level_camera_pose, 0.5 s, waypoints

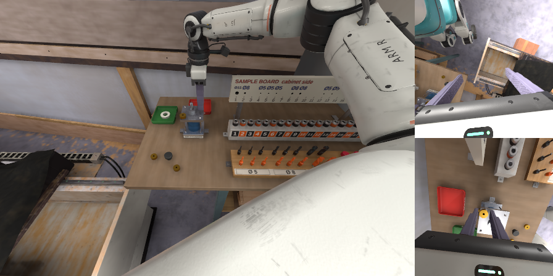R -28 353 483, 0 100 0, -1 0 -100, 34. L -384 145 9, 0 100 0, -89 0 -45, 128. Base. Head -26 50. Camera 489, 0 77 64, 100 0 0
R493588371500600500499500400034 L404536252500600500411500455128 B500500500 E500500

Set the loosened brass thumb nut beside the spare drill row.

R493588371500600500499500400000
